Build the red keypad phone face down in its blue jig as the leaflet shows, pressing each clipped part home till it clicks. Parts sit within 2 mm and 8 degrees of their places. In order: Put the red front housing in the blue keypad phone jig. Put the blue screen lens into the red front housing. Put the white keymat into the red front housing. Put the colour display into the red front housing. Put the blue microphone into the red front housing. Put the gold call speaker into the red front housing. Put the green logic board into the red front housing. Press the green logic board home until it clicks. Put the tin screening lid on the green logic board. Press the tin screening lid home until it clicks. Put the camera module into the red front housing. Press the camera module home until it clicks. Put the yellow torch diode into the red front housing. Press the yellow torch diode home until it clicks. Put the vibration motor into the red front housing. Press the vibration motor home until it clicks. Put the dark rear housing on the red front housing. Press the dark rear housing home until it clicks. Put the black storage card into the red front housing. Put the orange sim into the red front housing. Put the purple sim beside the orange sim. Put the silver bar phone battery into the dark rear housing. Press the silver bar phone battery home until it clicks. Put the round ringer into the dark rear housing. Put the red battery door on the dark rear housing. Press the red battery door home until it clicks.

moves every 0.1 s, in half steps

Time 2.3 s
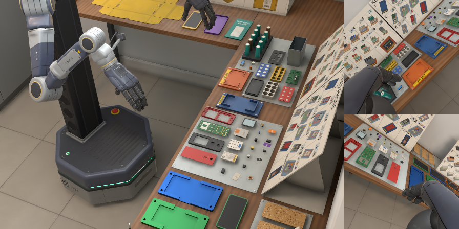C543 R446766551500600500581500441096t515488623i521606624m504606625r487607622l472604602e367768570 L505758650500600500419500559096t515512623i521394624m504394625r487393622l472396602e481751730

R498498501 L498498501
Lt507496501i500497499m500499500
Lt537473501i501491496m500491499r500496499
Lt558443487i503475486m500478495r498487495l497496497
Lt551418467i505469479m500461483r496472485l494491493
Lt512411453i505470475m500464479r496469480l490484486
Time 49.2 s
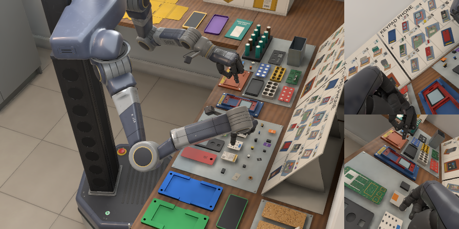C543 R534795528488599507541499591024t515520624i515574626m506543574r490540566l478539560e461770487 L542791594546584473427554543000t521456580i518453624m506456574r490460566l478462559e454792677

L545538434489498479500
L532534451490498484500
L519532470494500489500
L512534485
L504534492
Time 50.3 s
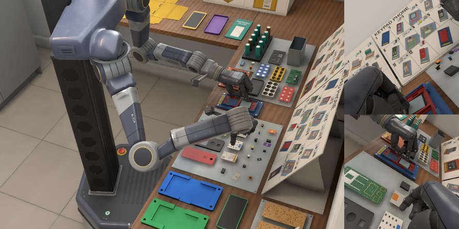C543 R534795528488599507541499591024t515520624i515574626m506543574r490540566l478539560e461770487 L550803584555578469433563539000t521456580i518453624m506456574r490460566l478462559e449797663

hold
L498500501i499499500
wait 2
L496502501
hold
Li499497501
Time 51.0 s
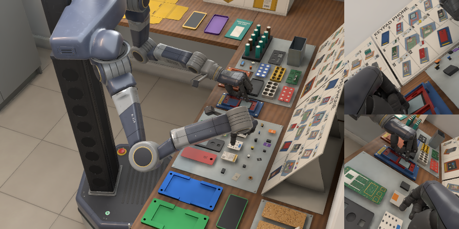C543 R534795528488599507541499591024t515520624i515574626m506543574r490540566l478539560e461770487 L549803584555578469433563539000t521456580i517453624m506456574r490460566l478462559e448797663

hold
Li499497501
L499500503
hold
Li500501500
L498500501
hold
L496500499i500501499
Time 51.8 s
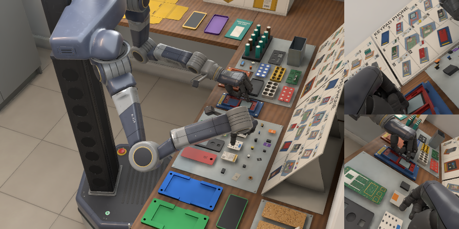C543 R534795528488599507541499591024t515520624i515574626m506543574r490540566l478539560e461770487 L549804584555578469433563539000t521456580i517451625m506456574r490460566l478462559e448797663

L495500497i500502499
L495500497
L495500497
L495500497i500502500
L496502499i500503499
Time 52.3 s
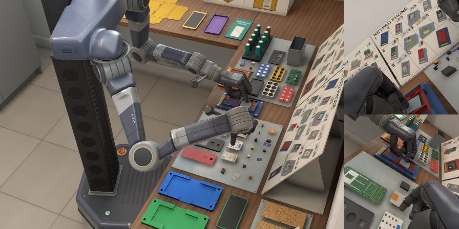C543 R534795528488599507541499591024t515520624i515574626m506543574r490540566l478539560e461770487 L549804583555578469433563539000t521456580i517451625m506456574r490460566l478462559e448798662

L496502499i500504499
Li500503499
hold
Li500502499
hold
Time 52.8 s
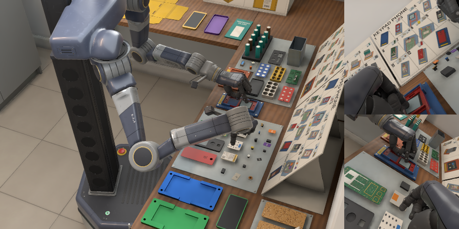C543 R534795528488599507541499591024t515520624i515574626m506543574r490540566l478539560e461770487 L548804583555578469433563539000t521456580i517453624m506456574r490460566l478462559e448798662

L497492503
L494474508
L488460521501500504500i500501500
L475456538503500509500
L464456555507500515500i500498501
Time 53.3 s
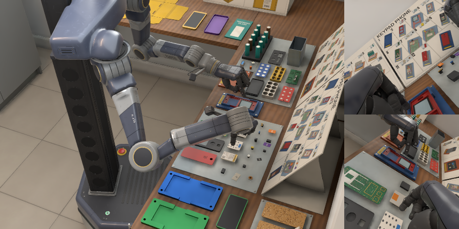C543 R534795528488599507541499591024t515520624i515574626m506543574r490540566l478539560e461770487 L546797587552580470431560540000t521456580i518455624m506456574r490460566l478462559e450796668

L455456566511502520500i500497501
L452456569513502521500
L450456572513502521500
L452458569511502520500
L455462566511502520500
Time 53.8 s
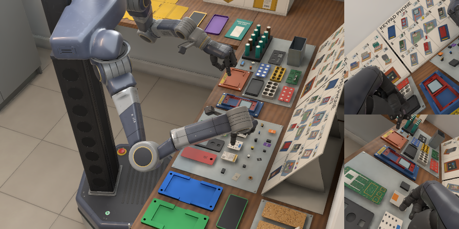C543 R534795528488599507541499591024t515520624i515574626m506543574r490540566l478539560e461770487 L533786605536590478422543546000t521456580i518454624m506456574r490460566l478462559e455787687

L462468555510502518500
L471474539508502512500
L483484525506502506500
L491494511503500503500
hold
